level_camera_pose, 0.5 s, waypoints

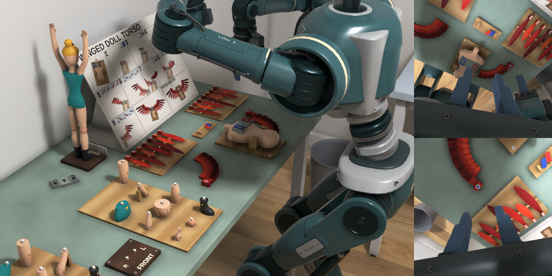R 117 776 1711, 2 100 1, -89 2 -46, 36. L -6 654 1596, 22 97 -4, 20 0 98, 32. Base. Camera 909, 0 50 86, 100 -1 0
R529694678502600501411502454036 L498663649522597496520500598032 B500500500

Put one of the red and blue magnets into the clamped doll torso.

R520701669502600505450505414027 L506677635554583513476500597001
